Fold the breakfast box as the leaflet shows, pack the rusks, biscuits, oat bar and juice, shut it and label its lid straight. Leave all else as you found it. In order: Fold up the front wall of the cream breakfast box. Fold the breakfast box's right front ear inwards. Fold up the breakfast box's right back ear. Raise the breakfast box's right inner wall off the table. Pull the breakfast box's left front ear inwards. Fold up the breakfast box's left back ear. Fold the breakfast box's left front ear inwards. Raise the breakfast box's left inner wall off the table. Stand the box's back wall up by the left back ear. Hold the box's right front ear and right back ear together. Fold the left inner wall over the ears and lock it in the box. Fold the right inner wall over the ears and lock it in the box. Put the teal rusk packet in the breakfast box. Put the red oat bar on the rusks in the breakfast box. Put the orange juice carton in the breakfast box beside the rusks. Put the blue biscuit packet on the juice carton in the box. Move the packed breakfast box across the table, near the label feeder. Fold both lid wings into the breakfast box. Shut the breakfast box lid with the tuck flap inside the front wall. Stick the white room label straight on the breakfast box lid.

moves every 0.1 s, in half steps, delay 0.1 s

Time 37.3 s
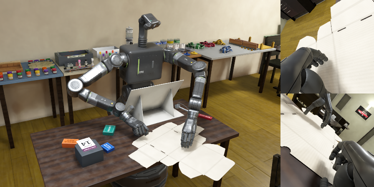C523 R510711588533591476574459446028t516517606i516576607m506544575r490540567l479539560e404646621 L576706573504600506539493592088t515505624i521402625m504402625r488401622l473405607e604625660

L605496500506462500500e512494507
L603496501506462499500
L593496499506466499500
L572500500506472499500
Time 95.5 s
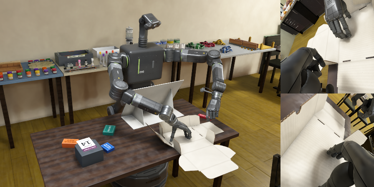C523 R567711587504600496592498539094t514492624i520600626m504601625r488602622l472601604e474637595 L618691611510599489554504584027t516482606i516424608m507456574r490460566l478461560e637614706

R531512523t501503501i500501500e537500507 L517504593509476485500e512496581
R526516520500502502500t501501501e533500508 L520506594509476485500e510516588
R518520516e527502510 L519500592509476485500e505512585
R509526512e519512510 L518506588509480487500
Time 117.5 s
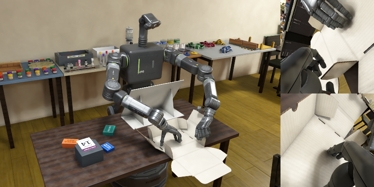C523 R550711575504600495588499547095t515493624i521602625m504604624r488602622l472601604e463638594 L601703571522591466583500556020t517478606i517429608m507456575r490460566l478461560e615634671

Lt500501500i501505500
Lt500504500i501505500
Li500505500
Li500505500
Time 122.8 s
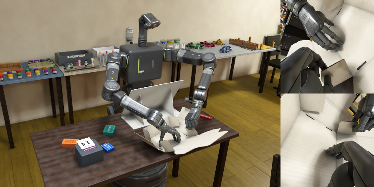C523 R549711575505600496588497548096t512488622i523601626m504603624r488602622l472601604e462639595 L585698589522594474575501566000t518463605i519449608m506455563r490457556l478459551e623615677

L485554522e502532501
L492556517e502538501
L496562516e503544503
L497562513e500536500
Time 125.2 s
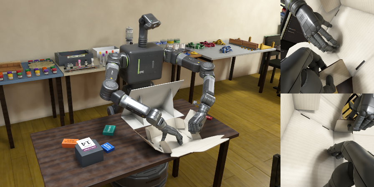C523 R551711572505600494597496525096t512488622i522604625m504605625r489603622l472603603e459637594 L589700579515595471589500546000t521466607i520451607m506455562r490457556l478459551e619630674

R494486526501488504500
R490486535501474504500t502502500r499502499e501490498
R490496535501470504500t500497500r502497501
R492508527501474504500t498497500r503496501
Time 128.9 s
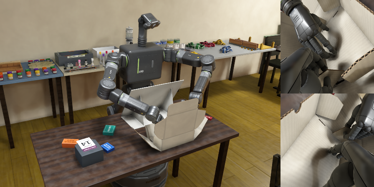C523 R550711580510598483590498543096t513489623i519605624m503608624r487605621l472603603e456637594 L579704592520594473579500561000t515465607i519451608m507454560r490457556l478459551e622619675

R488464503505500505500t502498500i502501500m501498501r500502500e486468493
R484436504507500504500t502495499i502504499e480456493
R478412510514502507500t501496499m500501500e474452496
R474406513517504508500i500502499e472452497
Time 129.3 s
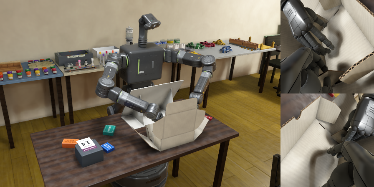C523 R548705581508599486590499544096t515489623i521604625m504606625r487607621l473601604e453632593 L579705591520594473579500561000t515465607i519451608m507455559r490457556l478459551e622619675

R476416512517504508500e477458500
R482444509512502505500e484472500
R493470504
hold
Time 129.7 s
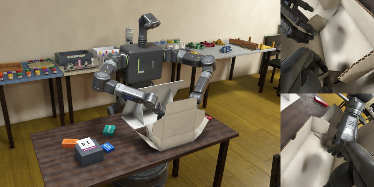C523 R543689583503600495591499542096t515488623i521606624m504606625r487607621l473601604e449623593 L580705591520594473579500561000t515465607i519451608m507455559r490457556l478459551e622619676

R502500500500500502500
hold
hold
hold
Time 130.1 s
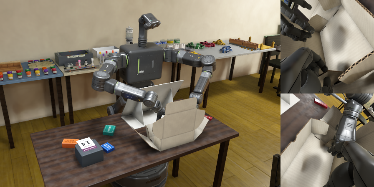C523 R542688584502600496591499542096t515488623i521606624m504606625r487607621l473601604e448623593 L579705591520594473579500561000t515465607i519451608m507455559r490457556l478459551e622619676

hold
R501502498
R503504497
hold
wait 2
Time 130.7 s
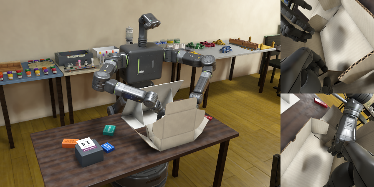C523 R543689583502600496591500542096t515488623i521606624m504606625r487607621l473601604e449623593 L579705591520594473579500561000t515465607i519451608m507455559r490457556l478459551e622619676

R500500498
Ri498500500m500487500r500495501
Ri496500500m500461491r500469499l500488504
R502500500i495500500m501444468r502439477l504457500
Rm502455454r503442451l507440475
Rm502479461r500469450l504456454
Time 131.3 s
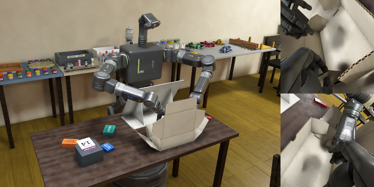C523 R542689583502600496591500542083t515488623i517606624m504565614r490571618l474583611e449623593 L579705591520594473579500561000t515465607i519451608m507455559r490457556l478459551e622619676

Ri499500500m501495480r500495471l502485458
Rr501501490l500499481
Rl500501493
R494500500500502498500t500504501i500496501r501499498
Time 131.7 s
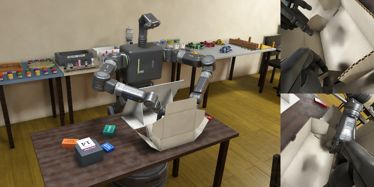C523 R543689583502600496591500542072t515488623i515606624m506544575r489541568l478539563e449623593 L579705591520594473579500561000t515465607i519451608m507455559r490457556l478459551e622619676

R477500500497508495500t500510502i500490502
R460500498493512489500t500511501i500489501r500500499l501500499
R452498498493514487500t500511499i500487497
R450500496493516487500t500510495i500488491
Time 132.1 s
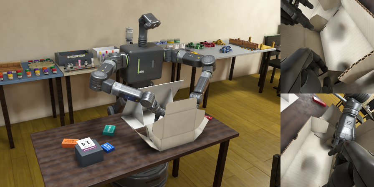C523 R539689583506600493593497538058t515497625i515596626m506544575r490540567l478539560e443623594 L579705591520594473579500561000t515465607i519451608m507455559r490457556l478459551e622619676

R450500498493516487500t500510489i500487484
R450500498493516487500t501512484i501489486
R450500498491516488500t501510487i501490492
R450500498491516488500t501512492i501491497e436494531
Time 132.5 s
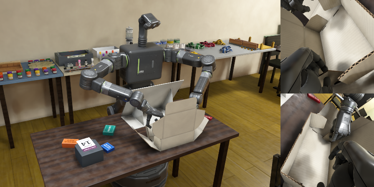C523 R529688582514598487596490528035t516511614i516578610m506544575r490540566l479539560e428623598 L579705591520594473579500561000t515465607i519451608m507455559r490457556l478459551e622619676

R452500500493514487500t499503498i500500499e440494532
R463498499495512489500t500509497i501493497m500500498r500500498l500500498
R479498499t500501499i500498500m500500499r499500500l500500499
Rt500502500r500500501l500500501
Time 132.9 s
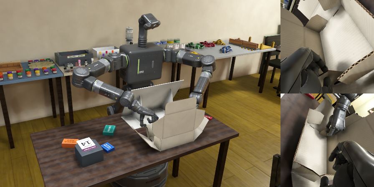C523 R520688582520596480597483519022t516521606i517572607m506544574r490540566l479539559e416622604 L579705591520594473579500561000t515465607i519451608m507455559r490457556l478459551e622619676

Rt501501501m500500501r500500501l500500501
Rt501505499i501494498m500500499r500500499l500500499
Rt500499500i500500501m500500501r500500499l501500500
Rt500500501i500501501r500501500
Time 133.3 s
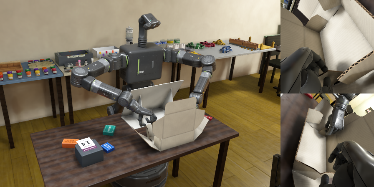C523 R519688582521596480597483518016t517525606i517568607m506544574r490540566l479539559e415622605 L579705592520594473579500561000t515465607i519451608m507455559r490457556l478459551e622619676

R502502500498502500500t500499501m500500501r500500501l500500501
R500508502498504500500
R500514502500506500500
R502516501
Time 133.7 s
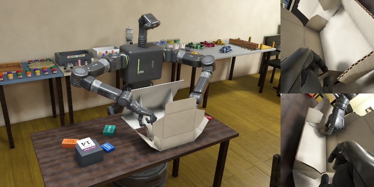C523 R519689582520596479597483517017t517525607i517569608m506544574r490540566l479539560e415622605 L579705592520594473579500561000t515465607i519451608m507455559r490457556l478459551e622619676

R504516499500504500500
R504516499
R503516497
R503516497
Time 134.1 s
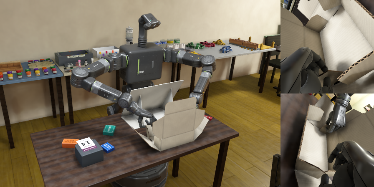C523 R519692582520596478597483514017t517525607i517569608m506544574r490540566l478539560e416623605 L579705592520594473579500561000t515465607i519451608m507455559r490457556l478459551e622619676

R503516497
R503516497
R503516497
R503516497
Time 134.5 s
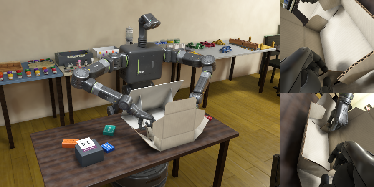C523 R519695582520596478597483514017t517525607i517569608m506544574r490540566l478539560e417624605 L579705592520594473579500561000t515465607i519451608m507455559r490457556l478459551e622619676

R503516497
R503516497
R503516497
R503514497
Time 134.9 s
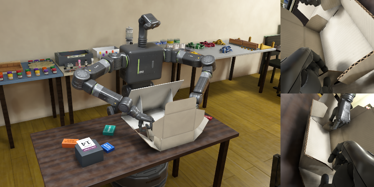C523 R519698581520596478597483514017t517525607i517569608m506544574r490540566l478539560e418626604 L579705592520594473579500561000t515465607i519451608m507455559r490457556l478459551e622619676

R503512497
hold
hold
hold
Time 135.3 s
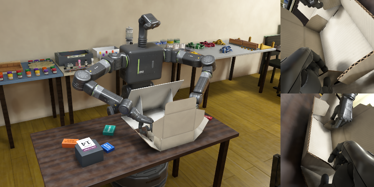C523 R519701581520596478597483514017t517525607i517569608m506544574r490540566l478539560e419627604 L579705592520594473579500561000t515465607i519451608m507455559r490457556l478459551e622619676

R504500499t500505500i500495500
R506500500502500501500
R510500499i500495500
R510500499t500502500i500495500
R510500499i501495500
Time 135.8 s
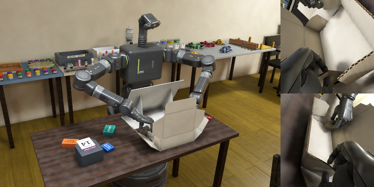C523 R520701581520596479598483514010t517529607i517564608m506543574r490540566l478539560e419627603 L579705592520594473579500561000t515465607i519451608m507455559r490457556l478459551e622619676

R509500502502500500500t500502500i501495500
R511500501t500498500i501494500
R511500501502498501500i500495500
R511500501i500494500
